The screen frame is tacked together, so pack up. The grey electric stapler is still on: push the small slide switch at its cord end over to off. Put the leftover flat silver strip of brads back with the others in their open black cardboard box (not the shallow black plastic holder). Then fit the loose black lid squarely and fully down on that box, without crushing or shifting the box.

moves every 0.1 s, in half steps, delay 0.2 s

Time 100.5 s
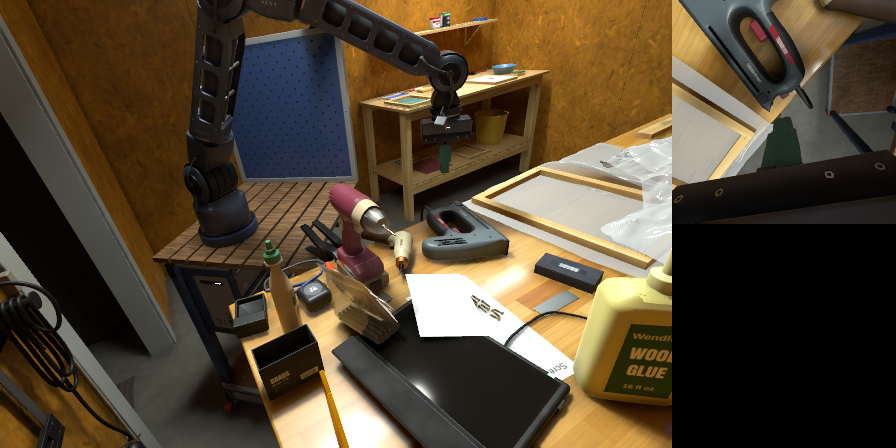C528 R556582452500600500401500515000e445466468

R499608504
R498602502
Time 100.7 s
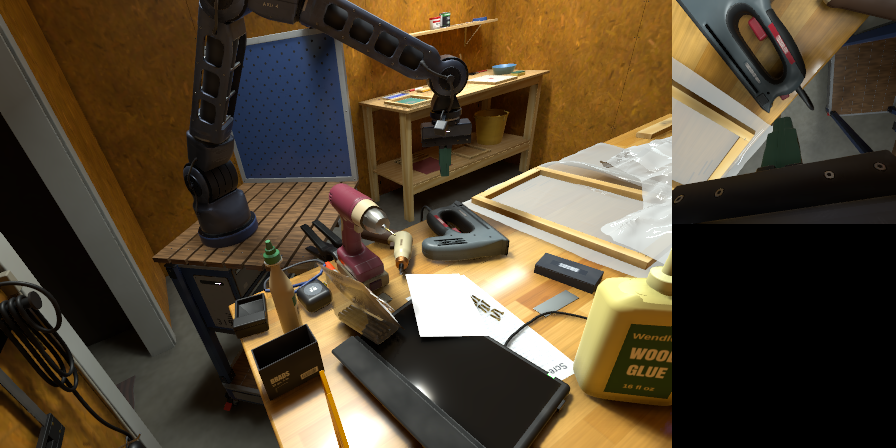C528 R556586452500600500401500515000e447467467

R498584500
R500554502
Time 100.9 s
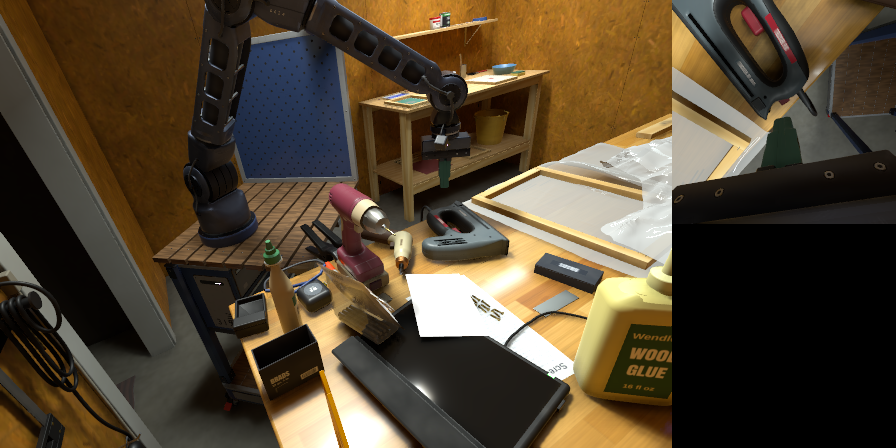C528 R556598453500600500401500514000e452471465

R500532502
R500516500
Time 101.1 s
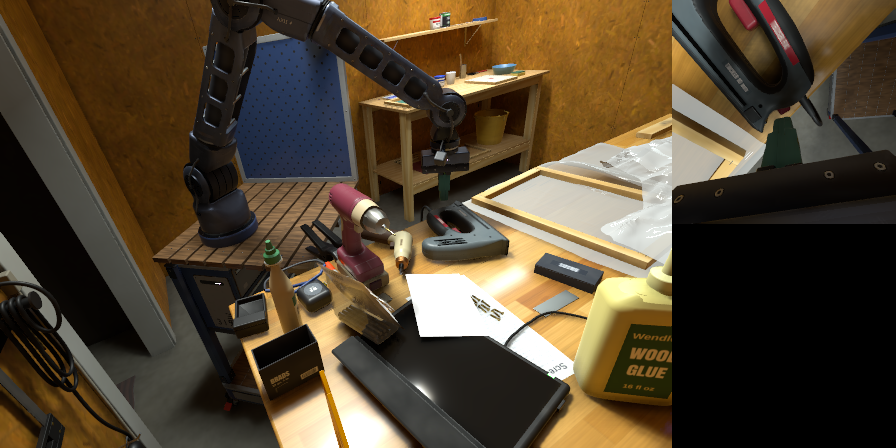C528 R556605453500600500401500515000e455473464

R500510500
R500510500
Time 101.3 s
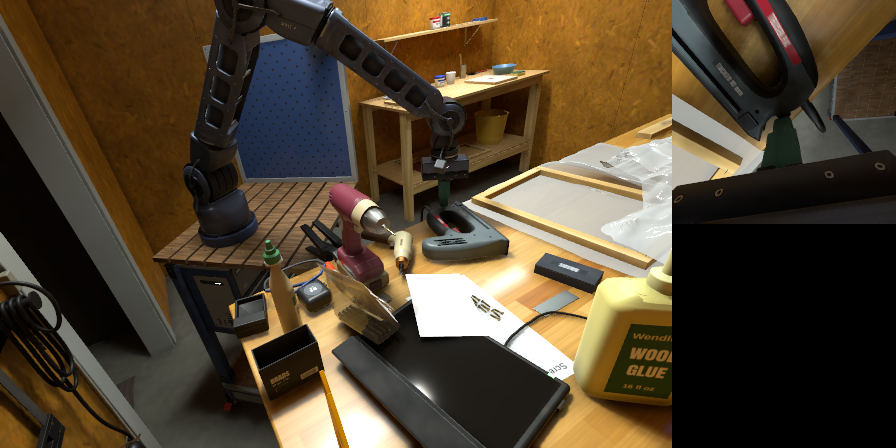C528 R556607453500600500401500515000e456474463

R500510500
R500508498
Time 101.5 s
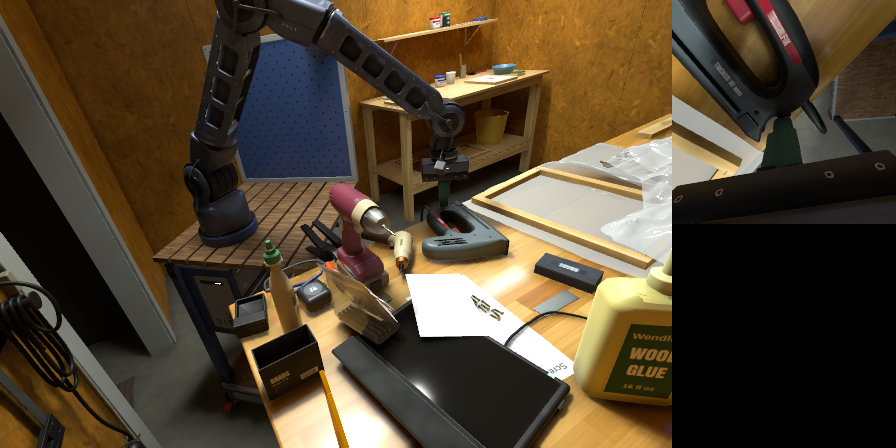C528 R556608453500600500401500515000e456474463

R500506498
hold
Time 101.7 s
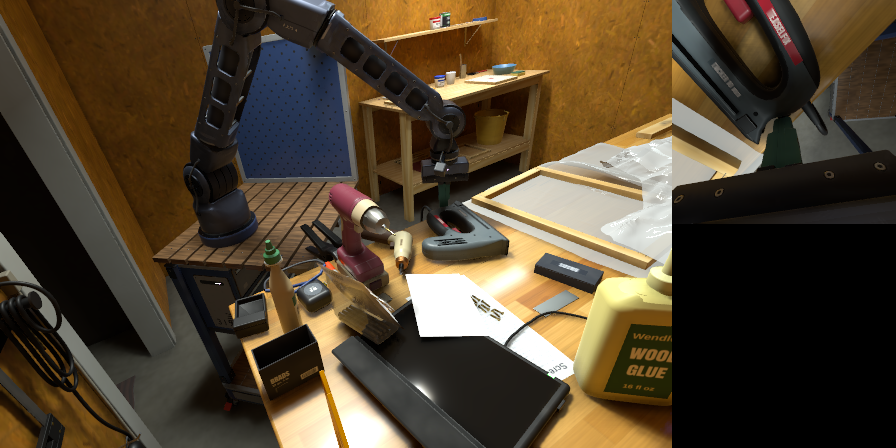C528 R556609453500600500401500514000e456474463

hold
R500484502
R501462504500498500500
R504432501502492500500
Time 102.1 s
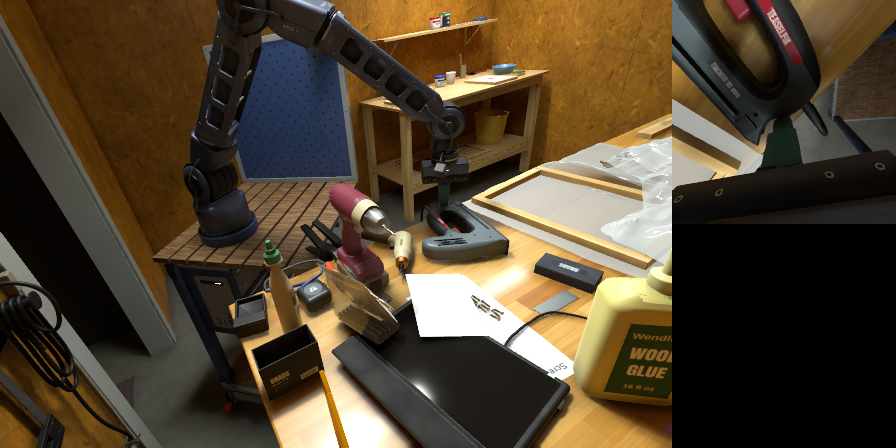C528 R556609453500600500401500514000e456475463

R508418492504480499500
R517424465508462500500
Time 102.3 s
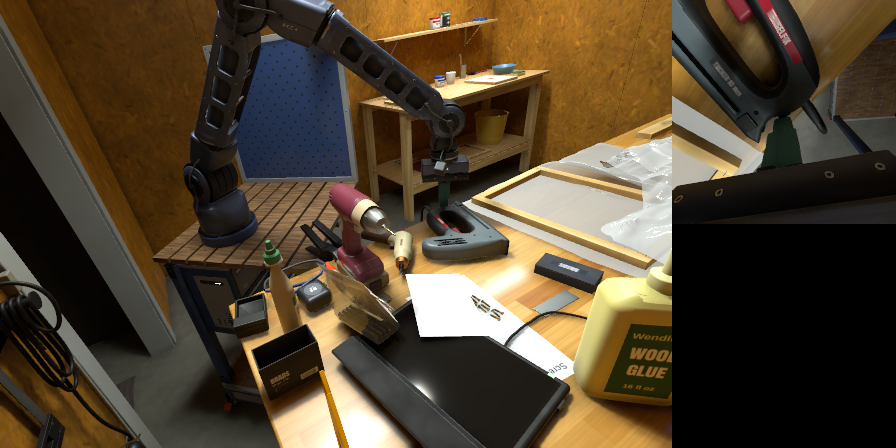C528 R556607454500600500401500514000e455474464

R527440438510446500500
R532458417513434501500
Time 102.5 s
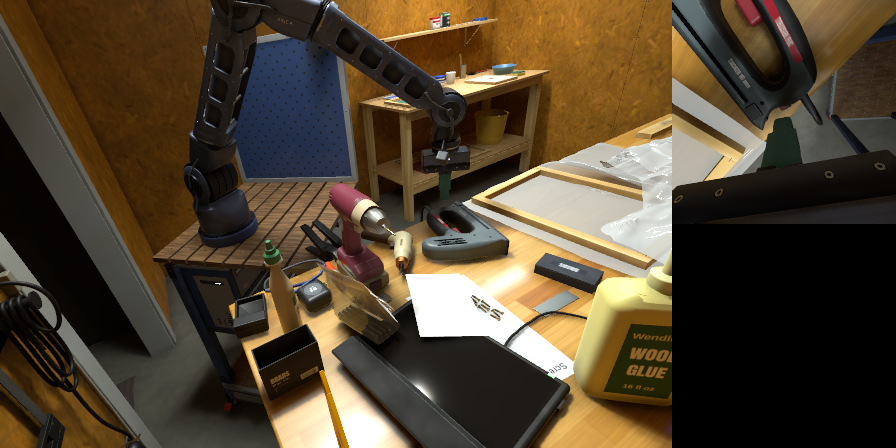C528 R556600453500600501400500510000e452472464

R535468410513430503540
R536476406513428505500
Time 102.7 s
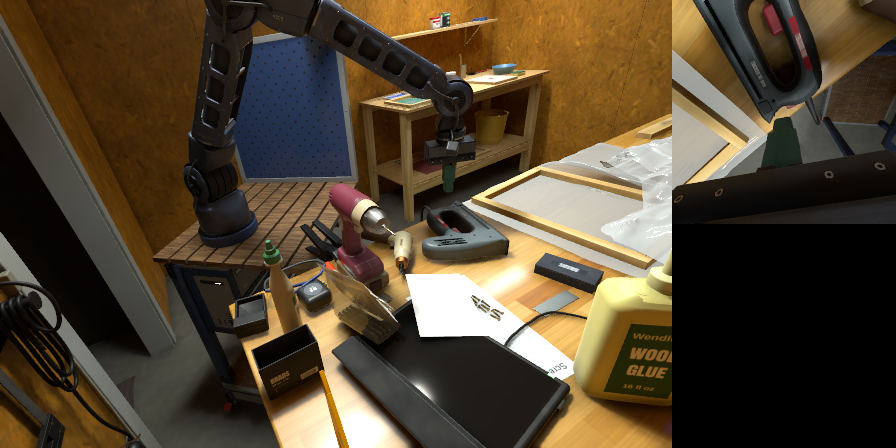C528 R559594449500600504400500495000e451472460

R536480404512430506500
R535484402512430506500e533574419
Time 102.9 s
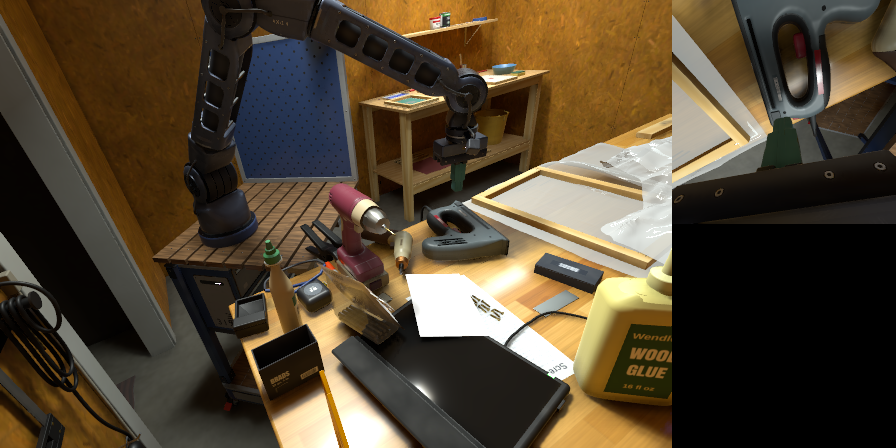C528 R562591441498600507404500474000e452476453

R535488402510430508500
R535494400510428508500
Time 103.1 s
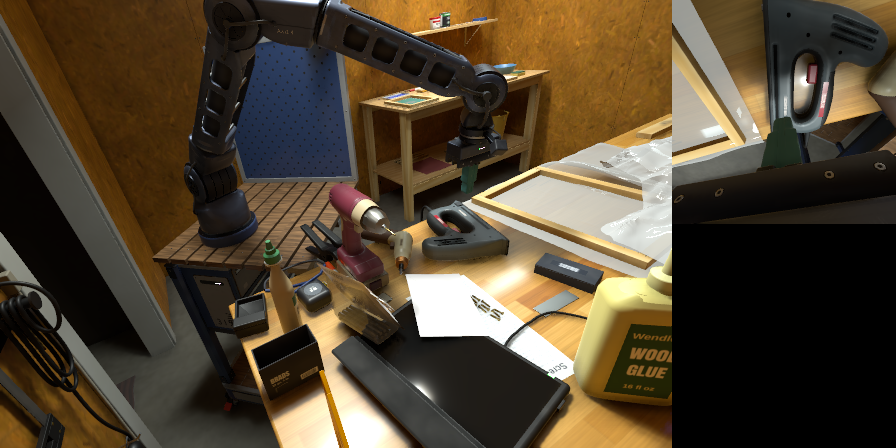C528 R565589432494599510412500453006e454482446

R535498400509428510500
R535502400507428511500
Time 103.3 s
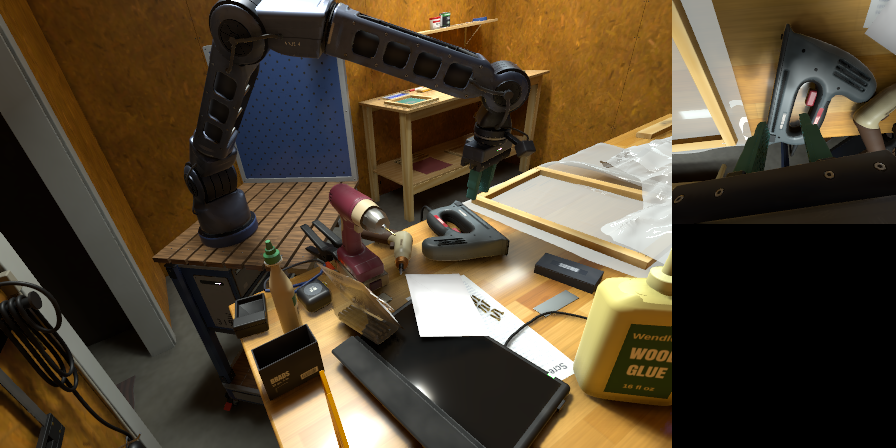C528 R568587424490599512424500435040e457488439

R535506400505430511500
R535508400505430511500
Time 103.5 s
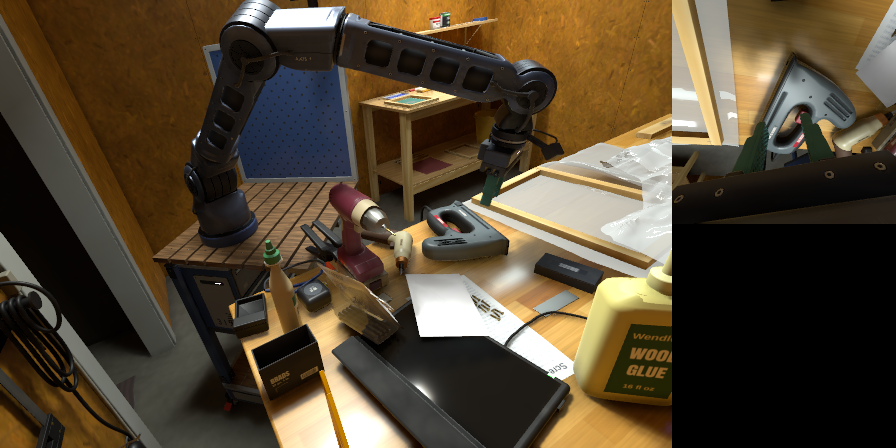C528 R571587415484598512440500420040e462496433

R537514399503430514500
R537522399501428514500
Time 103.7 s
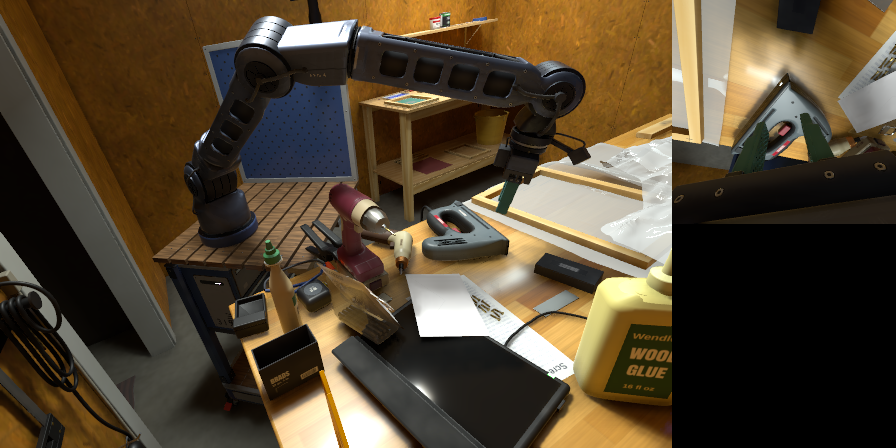C528 R574587406479597510458500409040e468505430

R537528401499428515500
R535534402497430513500
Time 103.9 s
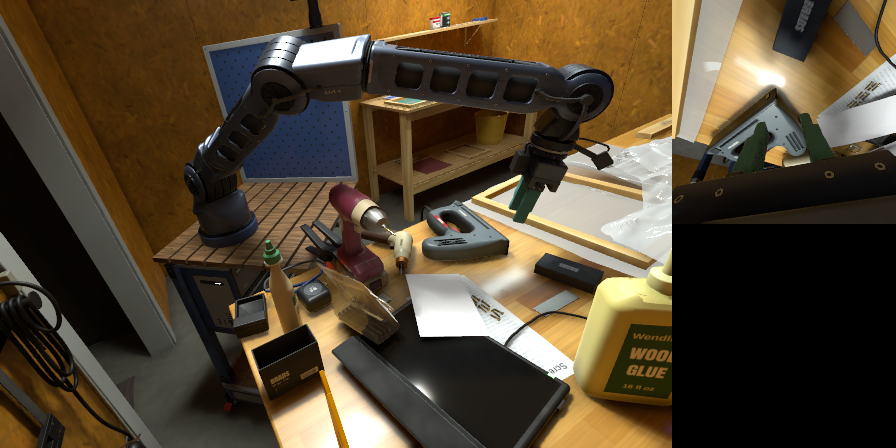C528 R577588397473596506479501402040e474514428

R536542408497432513500
R533546421496440511500
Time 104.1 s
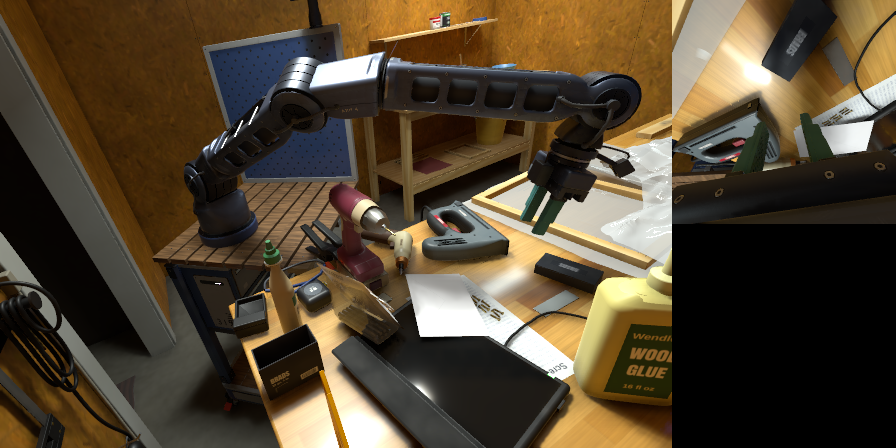C528 R580590388469595500501501400040e481524428

R528546434496452509500
R522540452495470505500
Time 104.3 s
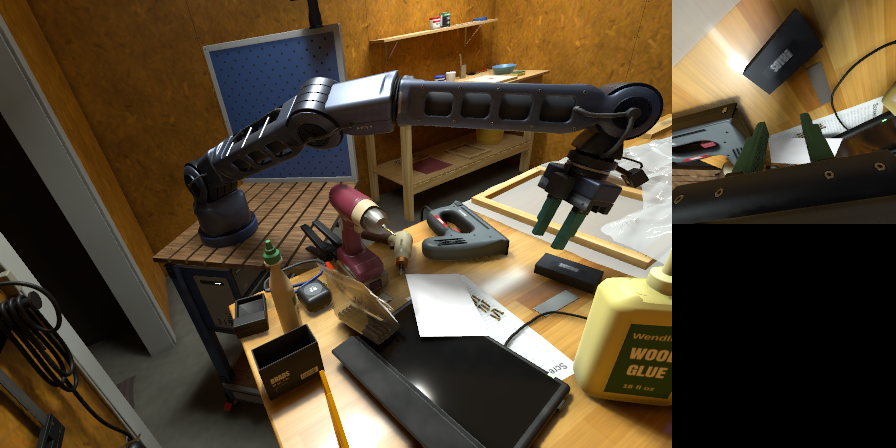C528 R584595377465593491526501403040e490539431

R517534467
R510520481
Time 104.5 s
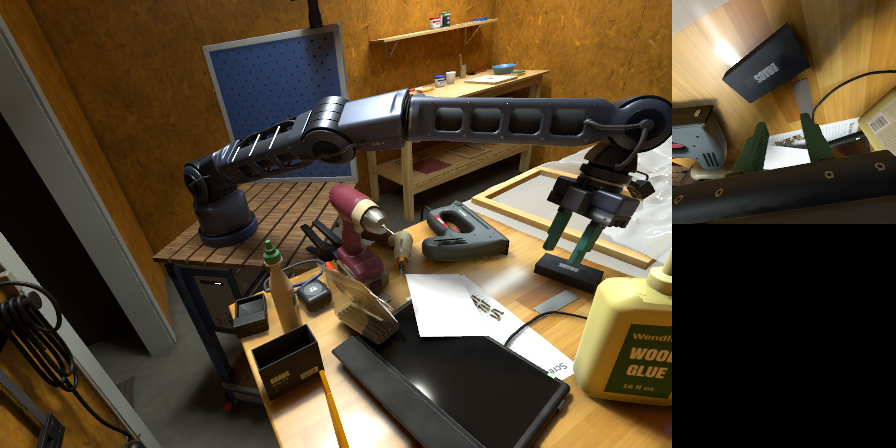C528 R586599372464592486539501408040e494547432

R504510491
hold
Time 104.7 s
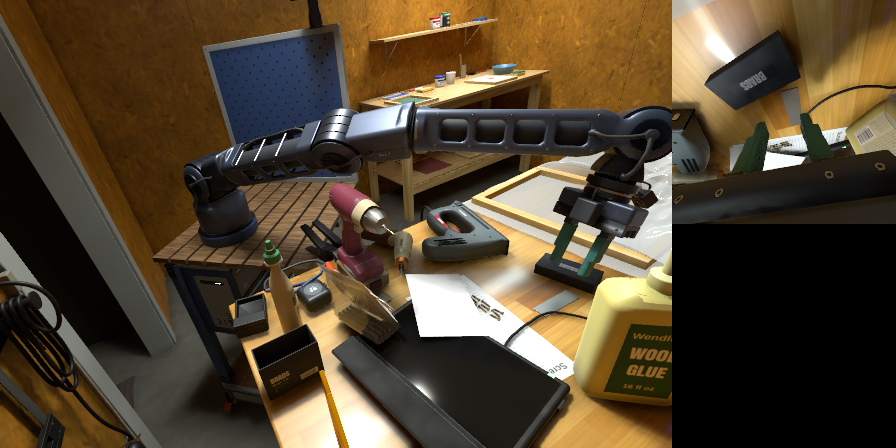C528 R588601370464592484542501409040e495550433

hold
hold
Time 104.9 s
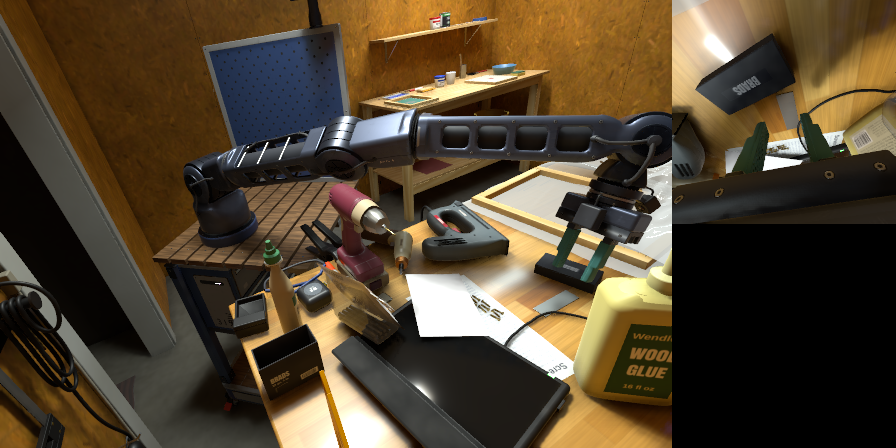C528 R588602369464592484542500409040e497553434

R494514493
R487532487
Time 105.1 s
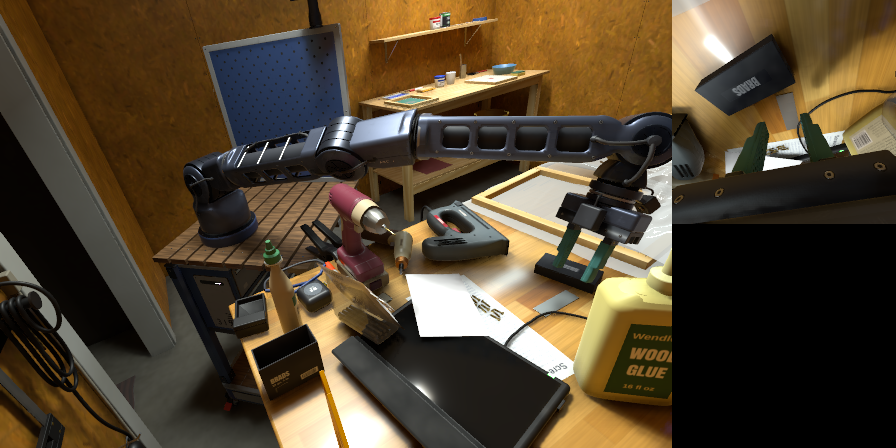C528 R588603369464592483542500409040e497553434

R481548482
R484552485
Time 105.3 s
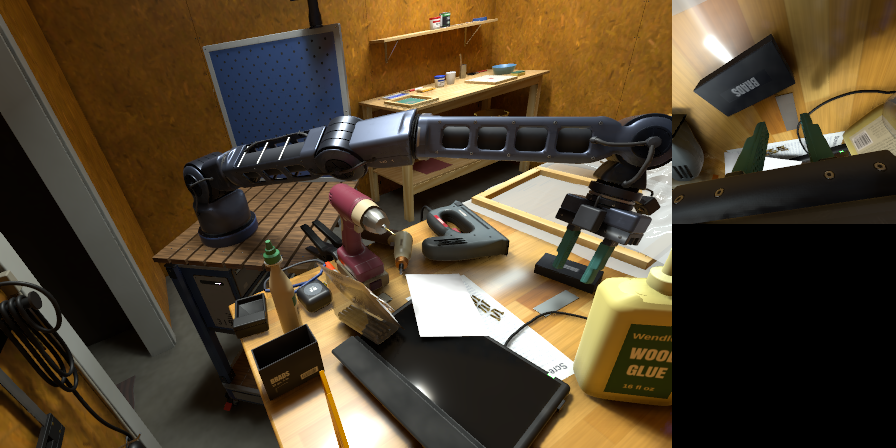C528 R588604368464592483542500409040e496553433

R490546490
R495534495
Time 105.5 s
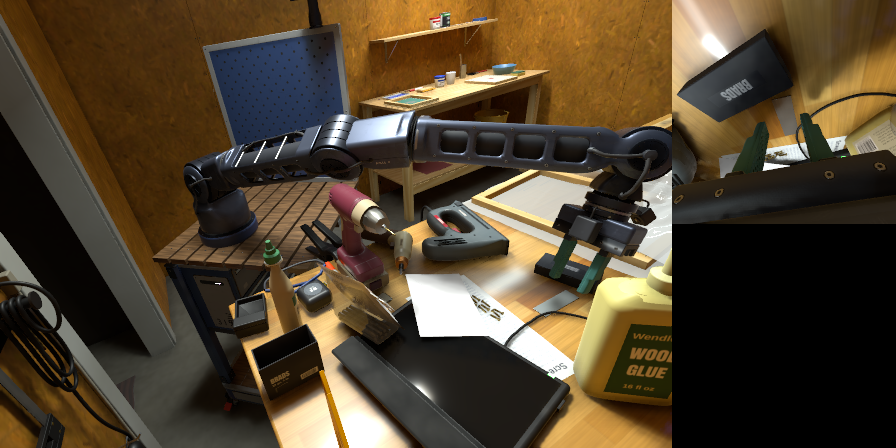C528 R586608366464592483542500409040e494551431

R500518498
hold
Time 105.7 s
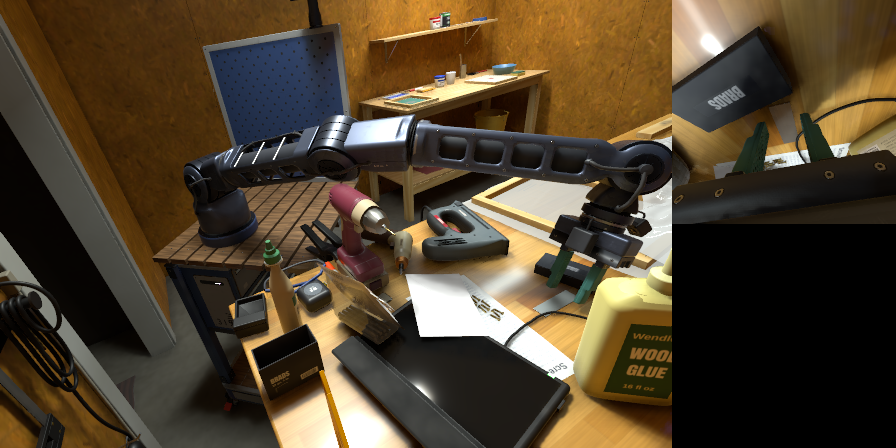C528 R585612366464592483542500409040e493551429

hold
R500502502500500500494
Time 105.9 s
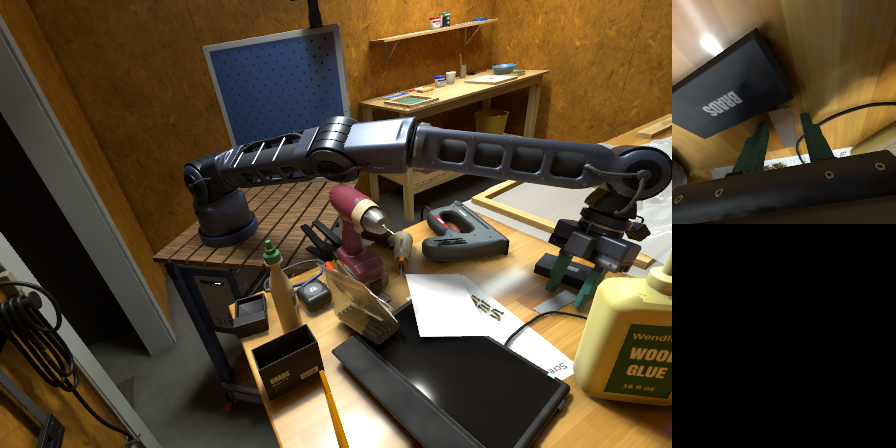C528 R585614365464592483542500409040e493551429

hold
hold
hold
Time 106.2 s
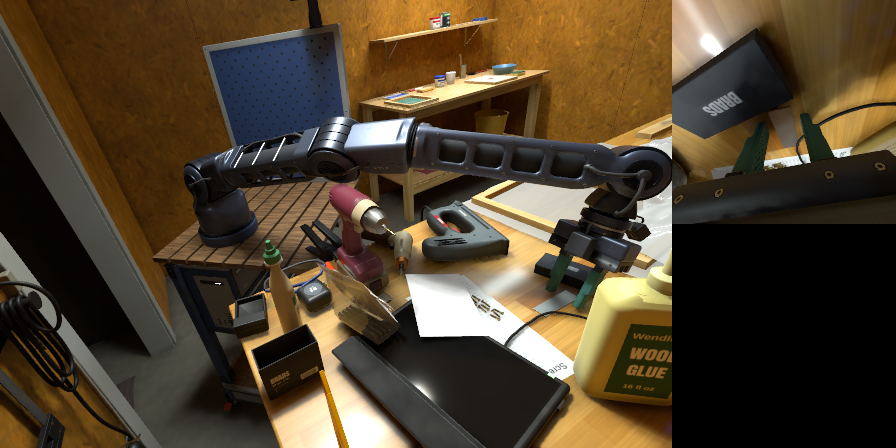C528 R585614365464592483542500409040e493552429

R500502500500500500494
hold
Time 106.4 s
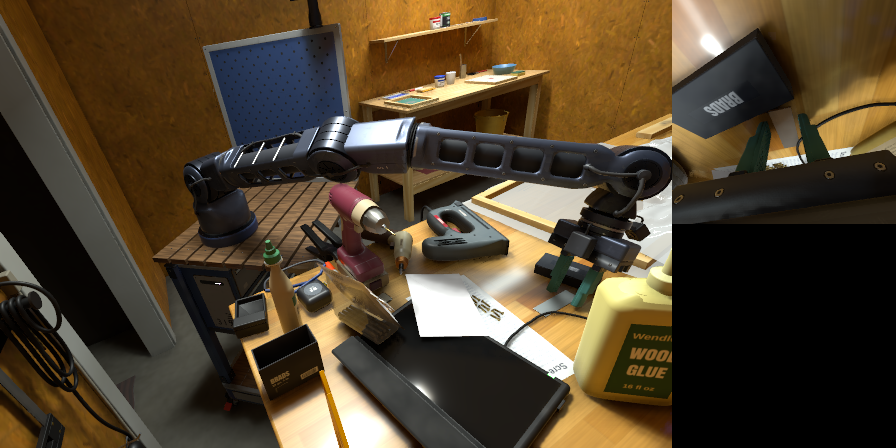C528 R585614366464592483542500409034e493551429

R500502498500500500494
hold
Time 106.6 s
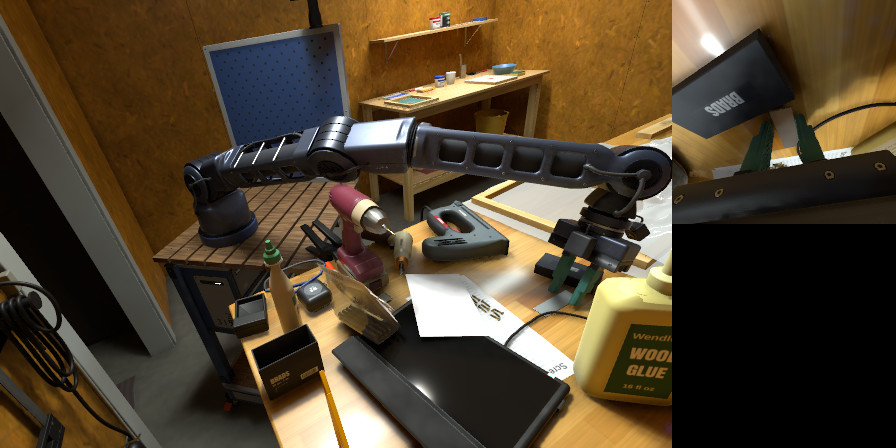C528 R585614366464592483542500409028e493551429

R500502498500500500494
hold
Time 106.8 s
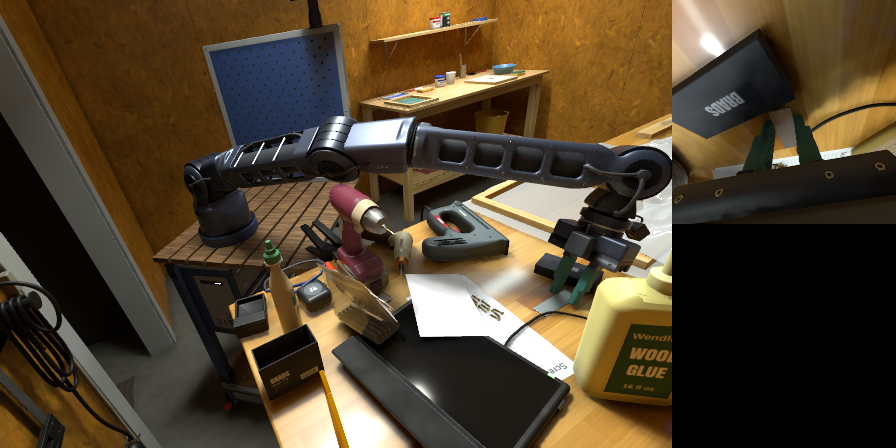C528 R585614366464592483543500410024e493551429

hold
hold
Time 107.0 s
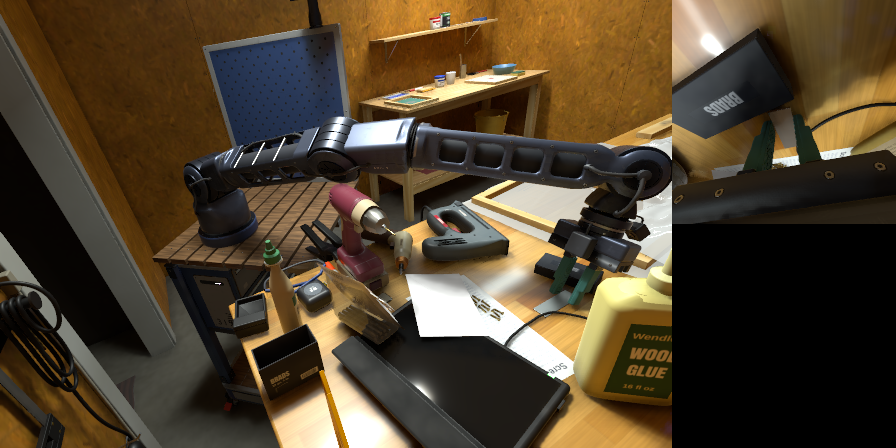C528 R585614365464592483543500409024e493552429

R501496504504500489500
R500488508510500479500e448436459
R497472513517500465500
R495452513521500458500
